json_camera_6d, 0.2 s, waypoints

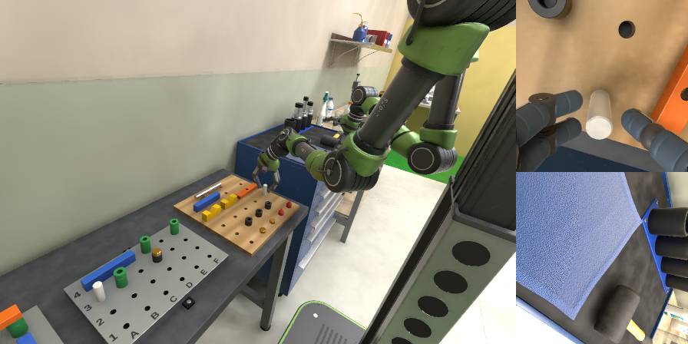R 342 -177 1151, -40 24 88, -20 -96 17, 126, tips 0 -75 146, 12 74 147, -12 74 147. L 28 60 1028, -11 88 47, -94 -25 24, 29, tips 0 23 146, 12 -23 147, -12 -22 147. Base. Camera 1439, 11 -88 -47
{"right": {"position": [0.342, -0.177, 1.151], "rotation": [-0.893, 0.111, -0.436, -0.202, -0.965, 0.168], "gripper": 0.126, "thumb": [0.000, -0.075, 0.146], "index": [0.012, 0.074, 0.147], "middle": [-0.012, 0.074, 0.147]}, "left": {"position": [0.028, 0.060, 1.028], "rotation": [-0.331, 0.410, -0.850, -0.937, -0.251, 0.244], "gripper": 0.029, "thumb": [0.000, 0.023, 0.146], "index": [0.012, -0.023, 0.147], "middle": [-0.012, -0.022, 0.147]}, "base": [0.000, 0.000, 0.000]}

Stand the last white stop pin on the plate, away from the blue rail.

{"right": {"position": [0.342, -0.177, 1.151], "rotation": [-0.893, 0.112, -0.435, -0.202, -0.965, 0.167], "gripper": 0.126, "thumb": [0.000, -0.075, 0.146], "index": [0.012, 0.074, 0.147], "middle": [-0.012, 0.074, 0.147]}, "left": {"position": [0.027, 0.073, 1.034], "rotation": [-0.323, 0.414, -0.851, -0.939, -0.248, 0.236], "gripper": 0.029, "thumb": [0.000, 0.023, 0.146], "index": [0.012, -0.022, 0.147], "middle": [-0.012, -0.022, 0.147]}, "base": [0.000, 0.000, 0.000]}
